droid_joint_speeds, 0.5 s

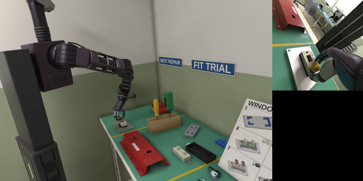R joints 72 12 -122 64 -63 77 39, 390 -68 52, 0 0 -100, -99 -11 0, 39, tips 12 14 105, 20 65 106, 5 65 105, -9 34 55, -18 32 50. Torso joints 799. Base. Camera -312 -929 549, 68 67 -28, 67 -73 -11

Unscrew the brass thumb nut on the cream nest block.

[-0.03, 0.62, 0.08, 0.56, 0.32, -1.14, 1.38, 0.52, 0.000, 0.000, 0.000, 0.000, 0.000, 0.000, 0.000, 0.000, 0.000, 0.000, 0.000, 0.000, 0.000, 0.000, 0.000, 0.002, 0.000, 0.000, 0.000]
